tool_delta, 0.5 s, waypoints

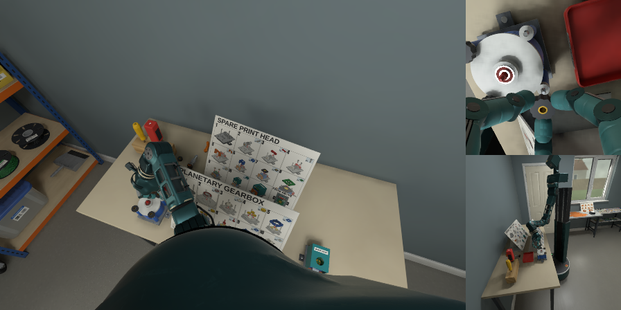R -284 737 326, 0 100 0, 90 0 44, 20, tips 0 -18 152, 15 9 152, -16 9 152. Base. Camera 861, 0 82 57, 100 0 0

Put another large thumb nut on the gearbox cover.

R500500518500500500486t500512495i484491491m514490491 B500500500
